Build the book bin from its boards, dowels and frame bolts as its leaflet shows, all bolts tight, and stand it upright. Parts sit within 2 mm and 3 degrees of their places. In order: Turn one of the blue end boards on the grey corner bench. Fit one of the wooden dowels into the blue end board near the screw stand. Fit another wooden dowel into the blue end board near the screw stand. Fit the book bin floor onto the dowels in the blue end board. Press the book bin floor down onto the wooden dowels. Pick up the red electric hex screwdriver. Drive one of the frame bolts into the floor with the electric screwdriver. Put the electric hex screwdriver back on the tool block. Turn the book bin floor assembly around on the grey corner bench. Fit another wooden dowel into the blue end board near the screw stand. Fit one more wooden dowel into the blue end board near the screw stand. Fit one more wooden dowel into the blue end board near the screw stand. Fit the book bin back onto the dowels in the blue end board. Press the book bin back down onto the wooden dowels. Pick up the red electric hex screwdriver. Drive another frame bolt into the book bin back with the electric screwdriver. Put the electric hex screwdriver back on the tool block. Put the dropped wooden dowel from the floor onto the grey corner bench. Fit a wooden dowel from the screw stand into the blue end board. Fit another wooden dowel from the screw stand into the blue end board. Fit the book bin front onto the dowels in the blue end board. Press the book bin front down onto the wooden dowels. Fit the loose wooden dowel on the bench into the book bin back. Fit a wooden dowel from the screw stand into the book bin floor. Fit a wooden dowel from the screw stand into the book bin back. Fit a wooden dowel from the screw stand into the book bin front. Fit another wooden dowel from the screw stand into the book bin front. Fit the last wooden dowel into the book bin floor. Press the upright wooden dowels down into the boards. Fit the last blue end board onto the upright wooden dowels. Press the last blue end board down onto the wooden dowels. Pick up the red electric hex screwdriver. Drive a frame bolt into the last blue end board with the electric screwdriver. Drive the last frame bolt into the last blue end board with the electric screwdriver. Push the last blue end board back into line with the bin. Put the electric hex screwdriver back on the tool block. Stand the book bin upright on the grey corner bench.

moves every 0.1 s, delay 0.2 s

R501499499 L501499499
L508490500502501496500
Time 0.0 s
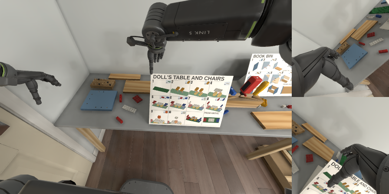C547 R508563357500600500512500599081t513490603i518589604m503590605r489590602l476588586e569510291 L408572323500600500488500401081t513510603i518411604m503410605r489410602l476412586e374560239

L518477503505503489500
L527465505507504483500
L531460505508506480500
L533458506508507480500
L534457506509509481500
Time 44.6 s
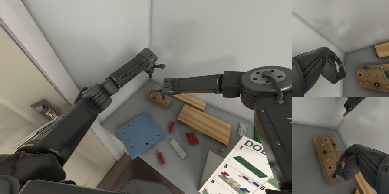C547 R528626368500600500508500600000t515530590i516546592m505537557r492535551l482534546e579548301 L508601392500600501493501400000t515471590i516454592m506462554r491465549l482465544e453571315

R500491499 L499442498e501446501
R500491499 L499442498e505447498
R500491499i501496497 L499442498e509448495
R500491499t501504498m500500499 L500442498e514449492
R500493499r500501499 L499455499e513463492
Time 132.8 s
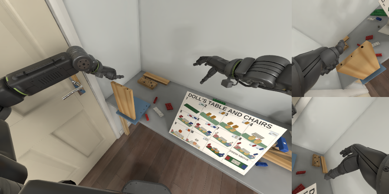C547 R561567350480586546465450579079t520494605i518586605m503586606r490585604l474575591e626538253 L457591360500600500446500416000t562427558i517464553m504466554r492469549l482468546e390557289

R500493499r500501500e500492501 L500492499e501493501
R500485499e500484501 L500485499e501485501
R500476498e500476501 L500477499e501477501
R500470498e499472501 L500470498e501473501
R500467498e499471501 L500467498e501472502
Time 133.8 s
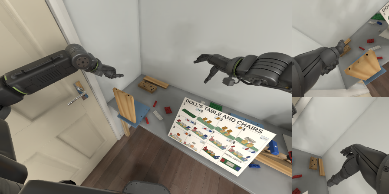C547 R561566350480586546465450579081t513490603i518589604m503590605r489590602l476587586e626537253 L457589360500600500446500416000t562427558i517464553m504466554r492469549l482468546e390556289

R499475499e500475502 L500475499e501476501
R500474498e500473501 L500474498e501474501
R500477498e500474501 L500476498e500474500
R500483498e500479501 L500482499e500478500
R500491499e500486501
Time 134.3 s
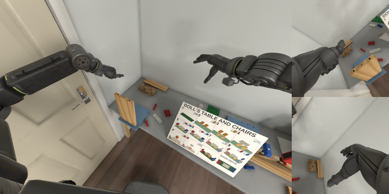C547 R561566350480586546465450579081t513490603i518589604m503590605r489590602l476587586e626538253 L457590360500600500446500416000t562427558i517464553m504466554r492469549l482468546e390557289

Re500494501
hold
hold
hold
hold
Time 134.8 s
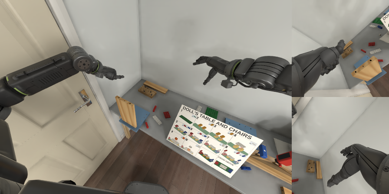C547 R561568350480586546465450579081t513490603i518589604m503590605r489590602l476587586e626538253 L457591360500600500446500416000t562427558i517464553m504466554r492469549l482468546e390557289

B498500500
B494500500
B493500500
L499498496
hold
hold
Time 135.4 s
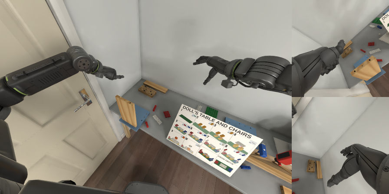C547 R561568350480586546465450579081t513490603i518589604m503590605r489590602l476587586e626538252 L457591360500600500446500416000t562427558i517464553m504466554r492469549l482468546e389557288

hold
hold
hold
hold
hold
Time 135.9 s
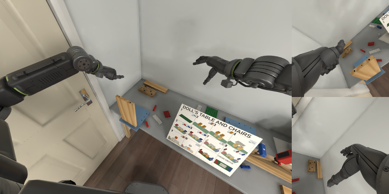C547 R561568350480587546465450579081t513490603i518589604m503590605r489590602l476587586e626538252 L457591360500600500446500416000t562427558i517464553m504466554r492469549l482468546e390557288

hold
hold
R515507503497507502500t499508501i500496501m500496500r500496500l501497501
R529515505494513505500t499509501i500491501m500490500r500490500l501493504
R540520507491518507500i500493501m500488500r500489500l501492504
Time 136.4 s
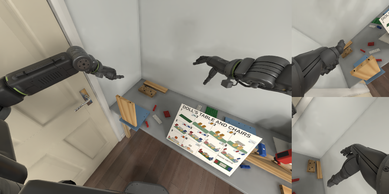C547 R561568350480586546465450579081t513490603i518589604m503590605r489590602l476587586e626538253 L457591360500600500446500416000t562427558i517464553m504466554r492469549l482468546e390557289

R543522508490519507500t500505500i500495500m500495500r500496500l500495503 L501499499
R544523509490519507500t500501500i501500500r500496500l500499501
R543523510491520507500t501510501i500495501m500499500l500499501 L500500500
R543523509491520507500t500501500i500498500r500499500 L499500500
R543523508491520506500t500506500i500497500r500499500e499501504
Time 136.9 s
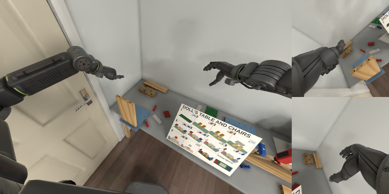C547 R577576354482590540490458590068t512500604i518580605m503580605r490580603l477580590e627542251 L457591360500600500446500416000t562427558i517464553m504466554r492469549l482468546e390557289

R543523505491520506500t500513499i500494500m500496500
R543522503491520506500t500499500i500501500m500499500 L500499499
R543523499491520506500t500494500i500501500 L500500500
R543524497492520506500
R543525494492521505500
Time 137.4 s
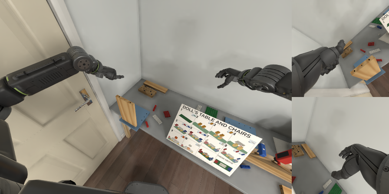C547 R596587357483593532521472594052t513511605i518575606m503576605r490578602l477577591e627544251 L457591360500600500446500416000t562427558i517464553m504466554r492469549l482468546e390557289

R543525491492521505500
R543525489492521505500 L500499499
R544525489492521505500
R544525488493521504500 L500500500
R543525487493521504500
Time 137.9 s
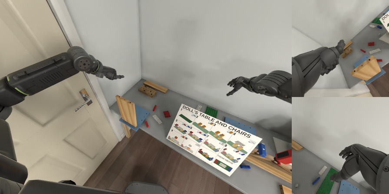C547 R615598355483595525551487585063t513501605i518577606m503577605r490578602l477577591e628547251 L457592361500600500446500416000t562427558i517464553m504466554r492469549l482468546e390557289

R542524485493521504500e499502504 L500500500
R541523482493521503500e499502503
R540522478493522502500e499501503
R539521475493522502500 L499500499
R539520473494522502500
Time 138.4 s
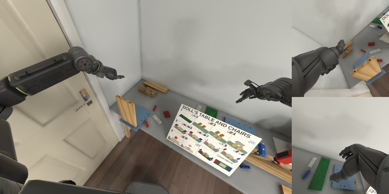C547 R634610349484597520576500565063t513501605i518577606m503577605r490578602l477577591e628549251 L457592361500600500446500416000t562427558i517464553m504466554r492469549l482468546e390557290

R539520471494522502500 L499500500
R539520470494522501500 L500500500
R538520470494522501500
R537520469494522501500
R536519468494522500500 L499500500
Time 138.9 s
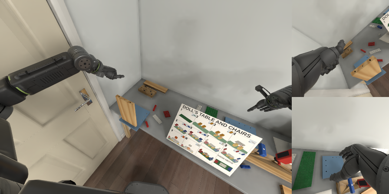C547 R652619338486598515593508536063t513501605i518577606m503577605r490578602l477577591e628550250 L457591361500600500446500416000t562427558i517464553m504466554r492469549l482468546e390557290

R535516466494522499500
R533515463494522499500
R531512461495522498500
R530511458495522498500 L499499500
R529509457495522497500
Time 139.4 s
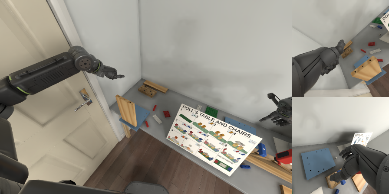C547 R668627324489599511599510503063t513501605i518577606m503577605r490578602l477577591e628553250 L457592362500600500446500416000t562427558i517464553m504466554r492469549l482468546e390557290

R528509456494522497500
R527509457494522497500 L500500499
R527509457494522497500 L500500500
R528508457495522497500
R526508459495521497500 L499500500
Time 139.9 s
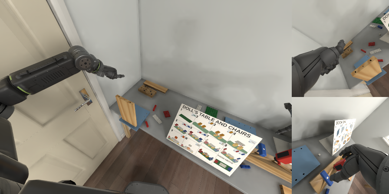C547 R681632306495600506595506469063t513501605i518577606m503577605r490578602l477577591e628555248 L457592362500600500446500416000t562427558i517464553m504466554r492469549l482468546e390557290

R518505470496514497500
R508502484498507498500
hold
hold
hold
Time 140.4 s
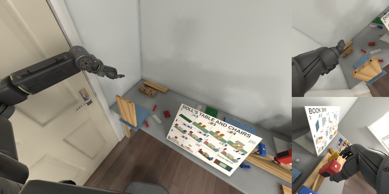C547 R691635291500600500584500446063t513501605i518577606m503577605r490578602l477577591e628558249 L457592362500600500446500416000t562427558i517464553m504466554r492469549l482468546e390557291

hold
hold
hold
R498499499 L498499498
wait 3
L499500499
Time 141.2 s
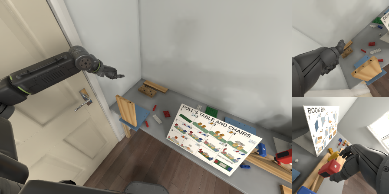C547 R691635291500600500584500446063t513501605i518577606m503577605r490578602l477577591e628558249 L457592362500600500446500416000t562427558i517464553m504466554r492469549l482468546e390557290

hold
R500506499
R502518498
R502529498
R501534498
R500534499
R499534499500500500500
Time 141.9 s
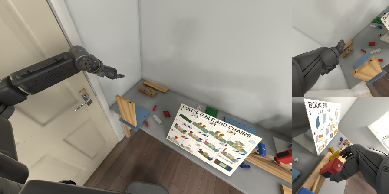C547 R692642291500600500584500446063t513501605i518577606m503577605r490578602l477577591e627561253 L457592362500600500446500416000t562427558i517464553m504466554r492469549l482468546e391557291

R499527499
R499516499
hold
hold
hold
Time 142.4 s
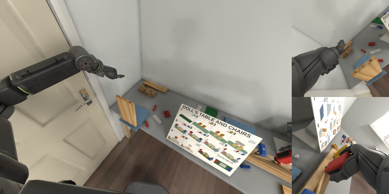C547 R692654291499600500584500446063t513501605i518577606m503577605r490578602l477577591e622573260 L457592362500600500446500416000t562427558i517464553m504466554r492469549l482468546e390557290

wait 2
Rt500502500i500499500m500497500r500498500l500497501
Rt500504500i500497500m500495500r500496500l500495501
Rm500495500l500495501
Rt500504500i500497500m500495500r500496500l499497500
Rt500504500i500497500m500495500r500496500l499500499
Ri500497500m500495500r500496500l499502499
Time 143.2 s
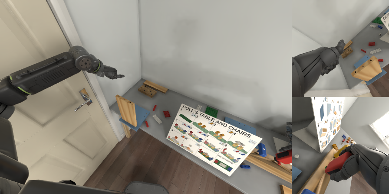C547 R692654291500600500584500446057t513504605i518575606m503573605r490575602l478571593e621573260 L457592362500600500446500416000t562427558i517464553m504466554r492469549l482468546e390557290

Rt500504500i500497500m500495500r500495500l499502498
Rt500504500i500497500m500495500r500495500
Rt500504500i500496500m500495500r500495500l500503499
Rt500504500i500496500m500495500r500495500l500506499
Rt500504500i500496500m500495500r500495500
